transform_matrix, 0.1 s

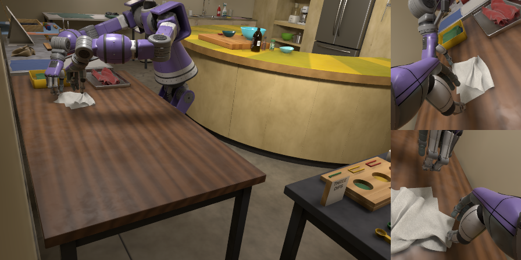R 574 131 927, -4 2 -100, 60 80 0, 30, tips 15 25 124, 24 70 125, 6 70 125, -10 40 66. L 513 275 974, 0 0 -100, -25 97 0, 36, tips 15 -21 124, 24 -73 125, 7 -72 126, -10 -40 66. Base. Camera 786 1631 1409, -50 -76 -41, -85 52 8
right matrix: -0.798 0.601 -0.037 0.574 0.601 0.799 0.021 0.131 0.042 -0.005 -0.999 0.927; gripper: 0.030; thumb: 0.015 0.025 0.124; index: 0.024 0.070 0.125; middle: 0.006 0.070 0.125; ring: -0.010 0.040 0.066
left matrix: -0.967 -0.255 0.002 0.513 -0.255 0.967 -0.001 0.275 -0.002 -0.002 -1.000 0.974; gripper: 0.036; thumb: 0.015 -0.021 0.124; index: 0.024 -0.073 0.125; middle: 0.007 -0.072 0.126; ring: -0.010 -0.040 0.066
base: 0.000 0.000 0.000

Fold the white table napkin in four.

right matrix: -0.808 0.589 -0.021 0.577 0.589 0.808 0.013 0.138 0.025 -0.002 -1.000 0.908; gripper: 0.032; thumb: 0.015 0.024 0.124; ring: -0.010 0.040 0.067
left matrix: -0.967 -0.255 0.003 0.513 -0.255 0.967 -0.002 0.274 -0.002 -0.002 -1.000 0.975; index: 0.023 -0.073 0.125; middle: 0.007 -0.072 0.125; ring: -0.010 -0.040 0.067
